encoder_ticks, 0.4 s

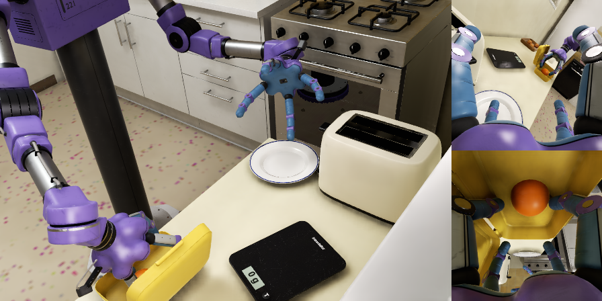R joints 46 29 38 86 -115 -110, 679 -477 52, 8 47 -88, -60 72 34, 113, tips 0 -67 179, 67 -3 179, 0 66 178, -66 0 178. L joints 30 -1 64 106 -82 105, 749 3 204, 36 -93 -8, -21 -17 96, 195, tips 0 110 179, 110 0 179, 0 -110 179, -110 0 179. Camera 1239 -896 832, -49 64 -60, 84 54 -11
2571,2380,2475,3029,735,798,113,0,-67,179,67,-3,179,0,66,178,-66,0,178,2387,2041,2780,3257,1118,3239,195,0,110,179,110,0,179,0,-110,179,-110,0,179

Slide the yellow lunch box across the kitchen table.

2585,2386,2444,3057,739,793,122,0,-72,179,78,1,178,0,69,179,-69,0,179,2387,2040,2781,3257,1118,3240,195,0,110,179,110,0,179,0,-110,179,-110,0,179
